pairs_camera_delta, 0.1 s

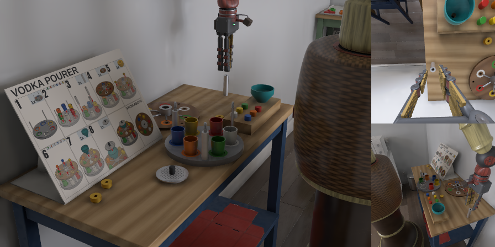R 152 -220 1724, 1 91 40, -51 35 -79, 32. Camera 1448, -1 -91 -41

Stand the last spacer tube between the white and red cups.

position x=+0 y=+18 z=+9 rotation rx=-0.1 ry=+0.0 rz=+0.0
